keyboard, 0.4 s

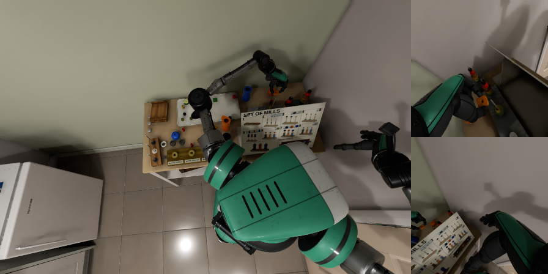R 433 632 217, -32 84 44, 90 13 42, 96, tips 15 -12 123, 21 106 124, 4 106 125, -13 107 122, -28 104 102. L 293 855 576, 1 98 -21, -100 0 -4, 12, tips 15 -28 125, 15 -66 125, 6 -43 68, -10 -41 61, -21 -40 55. Base. Camera 1070, -9 93 36, 100 9 0

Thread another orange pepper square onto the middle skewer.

L> d2 f4 s18 j1 x12
